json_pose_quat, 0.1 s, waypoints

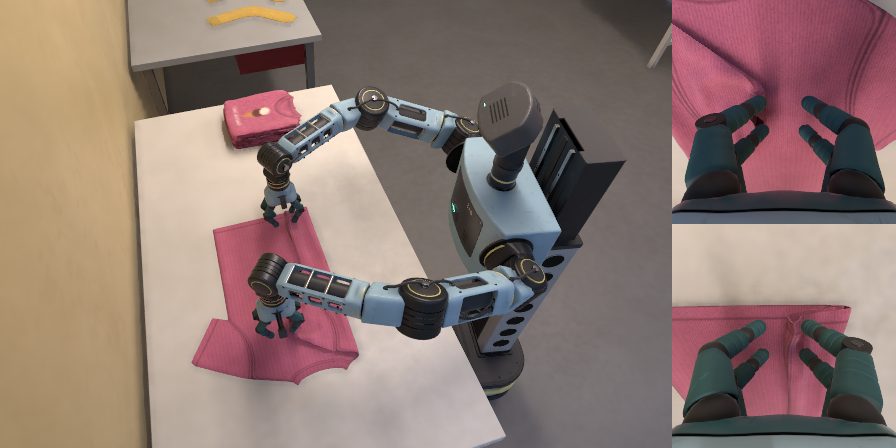R 585 -120 33, -1 0 -100, -98 -19 0, 36, tips 18 -26 131, 19 26 131, -19 26 131, -19 -26 131. L 602 214 36, -1 0 -100, 98 19 -1, 35, tips 19 26 131, 19 -26 131, -19 -25 131, -19 26 131. Base. Camera 514 731 1057, -6 -62 -78, -100 10 0
{"right": {"position": [0.585, -0.120, 0.033], "rotation": [0.001, 0.772, -0.635, -0.002], "gripper": 0.036, "thumb": [0.018, -0.026, 0.131], "index": [0.019, 0.026, 0.131], "middle": [-0.019, 0.026, 0.131], "ring": [-0.019, -0.026, 0.131]}, "left": {"position": [0.602, 0.214, 0.036], "rotation": [0.002, -0.636, -0.771, 0.002], "gripper": 0.035, "thumb": [0.019, 0.026, 0.131], "index": [0.019, -0.026, 0.131], "middle": [-0.019, -0.025, 0.131], "ring": [-0.019, 0.026, 0.131]}, "base": [0.000, 0.000, 0.000]}

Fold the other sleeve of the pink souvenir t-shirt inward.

{"right": {"position": [0.609, -0.115, 0.058], "rotation": [0.000, 0.771, -0.637, -0.002], "thumb": [0.018, -0.025, 0.131], "ring": [-0.019, -0.024, 0.131]}, "left": {"position": [0.623, 0.218, 0.059], "rotation": [0.002, -0.634, -0.773, -0.002], "middle": [-0.019, -0.024, 0.131], "ring": [-0.019, 0.024, 0.131]}}
